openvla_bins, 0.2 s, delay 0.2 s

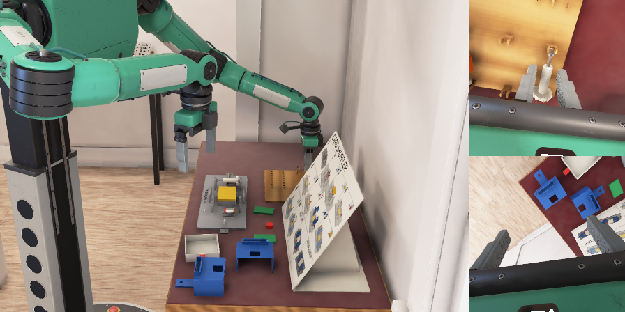R -84 1 1341, -1 91 41, 46 -36 81, 110. L 254 32 2037, -1 91 41, 2 -41 91, 28. Base. Camera 902, 0 -91 -41

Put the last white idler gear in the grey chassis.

128 128 128 128 128 128 255 128 128 128 128 128 128 1 128 128 128
